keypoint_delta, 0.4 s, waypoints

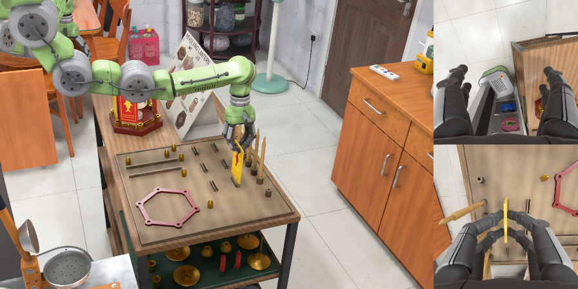R 106 875 1300, 4 99 -10, -94 0 -33, 0, tips 19 -8 146, 18 8 146, -18 8 146, -18 -8 146. L -570 859 1899, 0 100 0, 99 0 12, 126, tips 18 74 147, 18 -74 147, -18 -74 147, -18 74 147. Base. Camera 1028, 2 56 83, 100 -4 0

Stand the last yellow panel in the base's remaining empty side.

R490477511495500498503500502t500509496i500488494m500487494r500513494 L500500500 B500500500
